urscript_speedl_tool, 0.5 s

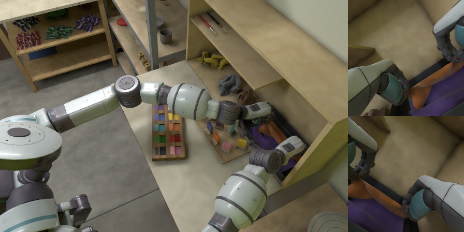R 496 1000 566, 43 88 21, 78 -48 40, 0, tips 22 53 151, 29 69 154, 6 65 152. L 415 1002 736, 44 88 19, -81 48 -35, 0, tips 23 -53 151, 29 -71 154, 6 -68 153. Base. Camera 1088, 0 80 61, 100 0 0

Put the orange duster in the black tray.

speedl(in_tool([0.003, -0.057, 0.017, 0.24, 0.00, 0.00]), a=5) # right
rq_move(254) # right
set_thumb([0.000, 0.000, 0.000]) # right
set_index([0.000, 0.000, 0.000]) # right
set_middle([0.000, 0.000, 0.000]) # right
speedl(in_tool([0.000, 0.056, 0.020, -0.23, 0.00, 0.00]), a=5) # left
rq_move(255) # left
set_thumb([0.000, 0.000, 0.000]) # left
set_index([0.000, 0.000, 0.000]) # left
set_middle([0.000, 0.000, 0.000]) # left
set_base([0.000, 0.000, 0.000])
